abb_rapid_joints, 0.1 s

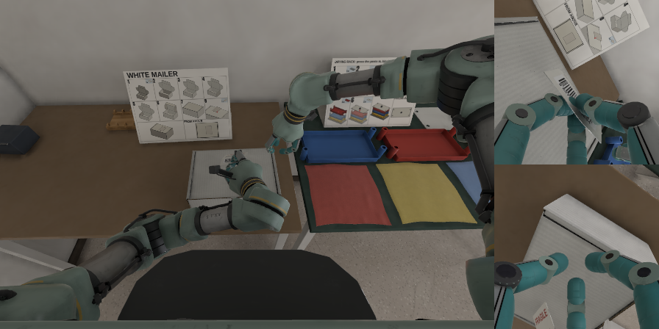R joints 98 23 -121 87 114 -59 -106, 577 -99 199, 14 17 -98, -99 -3 -14, 20, tips 0 -18 146, 16 9 146, -16 9 147. L joints 37 6 -73 115 38 -160 -44, 495 33 229, 85 30 -42, 44 3 90, 0, tips 0 7 146, 5 -5 145, -6 -4 146. Torso joints 494. Base. Head 0 52. Camera 102 -1 722, 61 0 -79, 0 -100 0
T_ROB_R: MoveAbsJ [98.4,23.4,-121.2,86.9,113.5,-58.7,-106.3], vmax, fine, tool0;
T_ROB_R: g_MoveTo 19.8;
T_ROB_R: Set_thumb [0.0,-17.8,146.3];
T_ROB_R: Set_index [15.7,8.8,146.4];
T_ROB_R: Set_middle [-15.7,8.6,146.7];
T_ROB_L: MoveAbsJ [37.2,5.5,-73.3,115.4,38.3,-159.7,-43.8], vmax, fine, tool0;
T_ROB_L: g_MoveTo 0.0;
T_ROB_L: Set_thumb [0.0,7.0,146.0];
T_ROB_L: Set_index [4.7,-5.2,144.6];
T_ROB_L: Set_middle [-6.4,-3.5,145.5];
Set_torso [493.6];
Set_base [0.0,0.0,0.0];
Set_head [-0.1,52.0];

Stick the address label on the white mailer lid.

T_ROB_R: g_MoveTo 20.0;
T_ROB_R: Set_thumb [0.0,-18.0,146.4];
T_ROB_R: Set_index [16.1,8.3,146.4];
T_ROB_R: Set_middle [-16.0,8.8,146.9];
T_ROB_L: MoveAbsJ [37.9,5.8,-74.0,113.8,38.6,-159.0,-44.2], vmax, fine, tool0;
T_ROB_L: Set_thumb [0.0,-3.5,140.7];
T_ROB_L: Set_index [-4.3,3.8,137.6];
T_ROB_L: Set_middle [4.7,4.4,137.3];
Set_base [0.1,0.1,0.0];
